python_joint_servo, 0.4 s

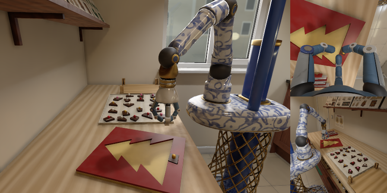R joints -61 30 -25 104 17 50 -120, 403 301 121, -1 1 -100, -83 55 1, 20, tips 0 -18 132, 16 9 133, -15 9 132. Torso joints 581. Base. Camera 525 909 435, -6 -95 -32, -100 6 2
arm.servo_j([-1.058, 0.527, -0.442, 1.813, 0.303, 0.864, -2.089])
arm.gripper.move(0.020)
arm.move_thumb(0.000, -0.018, 0.132)
arm.move_index(0.016, 0.009, 0.133)
arm.move_middle(-0.015, 0.009, 0.132)
torso.move(0.581)
base.move(0.000, 0.000, 0.000)

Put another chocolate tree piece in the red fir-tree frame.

arm.servo_j([-0.904, 0.448, -0.528, 1.964, 0.311, 0.810, -2.078])
arm.move_index(0.015, 0.009, 0.133)
